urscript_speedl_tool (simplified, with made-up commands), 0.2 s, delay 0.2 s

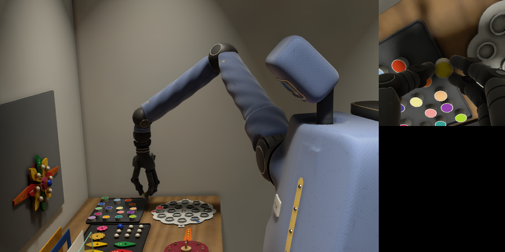R -223 635 1839, -1 100 1, 83 1 -55, 20, tips 0 -22 177, 15 21 178, -15 21 178. Base. Camera 707, -1 18 98, 100 4 0

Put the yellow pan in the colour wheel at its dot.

speedl(in_tool([0.145, 0.221, 0.001, -0.02, 0.03, -0.14]), a=5)
rq_move(247)
set_thumb([0.000, 0.000, 0.000])
set_index([0.000, 0.000, 0.000])
set_middle([0.000, 0.000, 0.000])
set_base([0.000, 0.000, 0.00])
